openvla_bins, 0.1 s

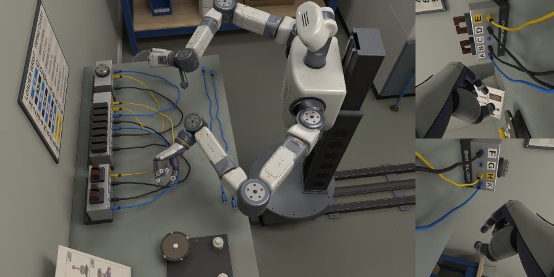R -217 -337 1708, -21 -33 92, -98 12 -18, 9, tips 15 30 125, 15 63 126, 6 44 74, -10 40 66, -21 39 60. L -145 150 1370, 0 100 -4, 99 0 11, 9, tips 15 -29 124, 15 -64 125, 6 -43 74, -10 -40 66, -22 -39 60. Base. Camera 1322, -2 -57 -82

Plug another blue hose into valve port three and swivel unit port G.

129 129 128 129 130 133 24 128 128 128 128 128 128 128 128 128 128 128 128 128 128 128 129 131 126 129 128 125 24 128 128 128 128 128 128 128 128 128 128 128 128 128 128 128 128 128 128
